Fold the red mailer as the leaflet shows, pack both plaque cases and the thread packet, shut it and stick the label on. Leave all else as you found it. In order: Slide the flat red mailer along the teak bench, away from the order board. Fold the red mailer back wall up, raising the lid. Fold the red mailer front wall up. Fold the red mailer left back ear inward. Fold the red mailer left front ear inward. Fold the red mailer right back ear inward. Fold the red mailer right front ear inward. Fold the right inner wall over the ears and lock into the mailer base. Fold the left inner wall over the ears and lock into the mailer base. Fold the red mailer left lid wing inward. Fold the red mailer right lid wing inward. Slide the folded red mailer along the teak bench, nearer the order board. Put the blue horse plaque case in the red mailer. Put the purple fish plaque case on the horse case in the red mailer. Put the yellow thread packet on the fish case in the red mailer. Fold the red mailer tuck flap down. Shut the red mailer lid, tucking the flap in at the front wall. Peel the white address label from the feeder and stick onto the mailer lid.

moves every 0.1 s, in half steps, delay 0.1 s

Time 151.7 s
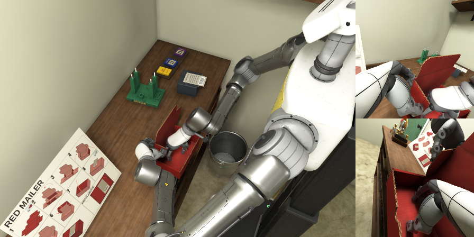C552 R504793429500600500408500460052t513517634i526585635m507585635r489543572e585729505 L483761418547570553575500433050t512487634i525421636m507420635r489457572e497696294

Rt500503500m500503501 L504498524t500501500i500505500m500505500e493510517
Ri500499500 L504500518t500501500i500505500m500505500e496510512
L502500512i500505500m500505500e497506510
L501500510i500505500m500505500
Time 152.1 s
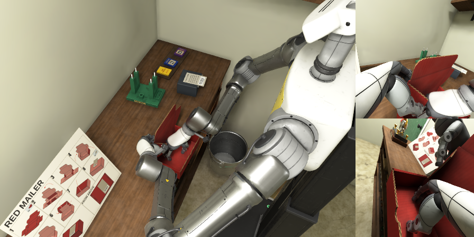C552 R504793429500600500408500460052t513517634i525585635m507585635r489543572e585729504 L484761422547570553575500433044t513486634i525427635m507426635r489457572e496698297

Li500505500m500505500
L502500506i500505500m500505500
Ri500498500 Li500505500m500505500
L501500504i500505500m500505500
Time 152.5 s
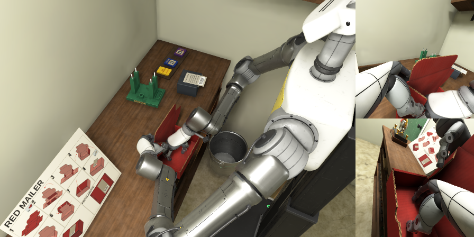C552 R504793429500600500408500460052t513517634i525585635m507585635r489543572e585729504 L484761424547570553575500433038t512487634i525433636m507433635r489457572e496699298

L503502503i500501500m500505500
Rm500504502 Lt501490499i500504499m500502499
Lt502477497i499508497m500506497r500500497
L503500503t503467493i498514494m499510494
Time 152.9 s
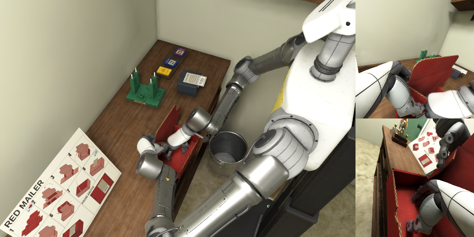C552 R504793429500600500408500460052t513516634i525585635m507585635r489543572e585729504 L484761424547570553575500434031t513484634i526436636m507437635r489457572e496699299

Rt501504500 Lt502471493i497516494m499511494r500500497
L502500499t500483495i497517494m499512495r500500497
Lt498488496r500500497
Lt497490497i497512495m500508497r500500497
